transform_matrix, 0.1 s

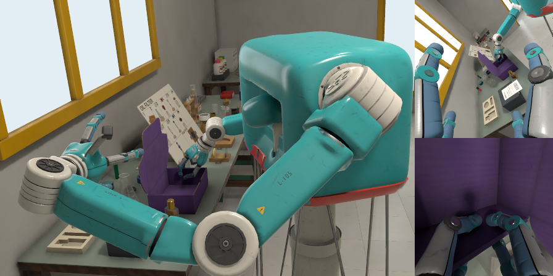R 247 -602 45, 55 -24 -80, 25 -87 43, 13, tips 0 -13 123, 13 0 123, 0 14 124, -14 0 123. L 465 64 390, -38 -92 -12, -92 38 0, 126, tips 0 73 123, 73 0 123, 0 -73 123, -73 0 123. Base. Camera 396 948 685, -15 -94 -31, -98 18 -8
right matrix: 0.794 0.248 0.554 0.247 0.437 -0.868 -0.237 -0.602 0.422 0.431 -0.798 0.045; gripper: 0.013; thumb: 0.000 -0.013 0.123; index: 0.013 0.000 0.123; middle: 0.000 0.014 0.124; ring: -0.014 0.000 0.123
left matrix: -0.049 -0.924 -0.380 0.465 -0.108 0.383 -0.917 0.064 0.993 -0.004 -0.119 0.390; gripper: 0.126; thumb: 0.000 0.073 0.123; index: 0.073 0.000 0.123; middle: 0.000 -0.073 0.123; ring: -0.073 0.000 0.123
base: 0.000 0.000 0.000

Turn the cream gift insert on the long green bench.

right matrix: 0.794 0.248 0.555 0.248 0.436 -0.868 -0.237 -0.602 0.422 0.431 -0.798 0.044; gripper: 0.000; thumb: 0.000 0.003 0.114; index: -0.008 0.000 0.109; middle: 0.000 -0.008 0.110; ring: 0.009 0.000 0.109
